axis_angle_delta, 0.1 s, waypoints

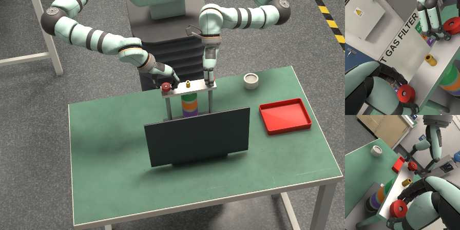R 477 -82 224, 0 -2 -100, 15 99 -2, 35, tips 12 16 104, 17 64 106, 4 64 105. L 477 68 224, -1 1 -100, -98 22 1, 36, tips 13 -15 105, 18 -64 106, 3 -64 106. Base. Camera 1727 -169 1479, -66 5 -75, 17 98 -8

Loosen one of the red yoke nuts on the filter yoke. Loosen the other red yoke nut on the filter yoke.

right position: 0.0 0.2 0.0; rotation: 0.02 0.00 -1.00 27.5; gripper: 3.7; thumb: 0.0 -0.2 0.0; index: 0.0 0.1 0.0; middle: 0.0 0.1 0.0
left position: 0.1 0.1 0.1; rotation: -0.02 0.01 -1.00 28.0; gripper: 3.8; thumb: 0.0 0.0 0.0; index: 0.0 -0.1 0.0; middle: 0.0 -0.1 0.0
base: 0.1 0.0 0.0
